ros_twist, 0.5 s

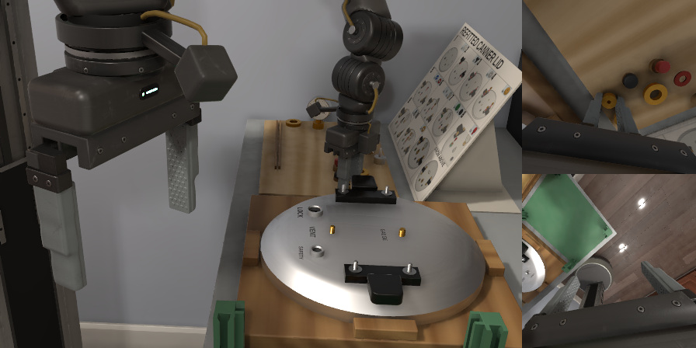R 502 -329 335, 0 0 -100, 0 -100 0, 110. L 378 419 27, 0 0 -100, 26 97 0, 25. Base. Camera 777 -625 567, -45 78 -43, 86 50 2

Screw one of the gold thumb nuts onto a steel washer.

right_twist: {linear: {x: 0.000, y: 0.000, z: 0.000}, angular: {x: 0.00, y: 0.00, z: 0.00}}
right_gripper: {position: 0.110}
left_twist: {linear: {x: 0.001, y: -0.001, z: 0.086}, angular: {x: 0.00, y: 0.00, z: 0.02}}
left_gripper: {position: 0.015}
cmd_vel: {linear: {x: 0.000, y: 0.000}, angular: {z: 0.000}}
